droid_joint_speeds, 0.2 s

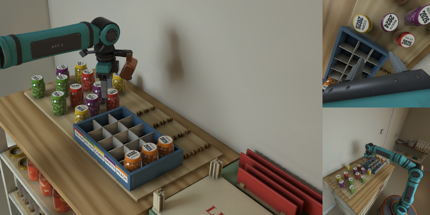R joints -19 8 85 -1 87 47, 703 225 171, 0 -1 -100, 46 89 -1, 68. Camera 371 -1114 946, 32 79 -53, 93 -36 3

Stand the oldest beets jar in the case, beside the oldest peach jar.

[-0.31, 0.00, 0.13, 0.00, -0.13, 0.31, 0.38]
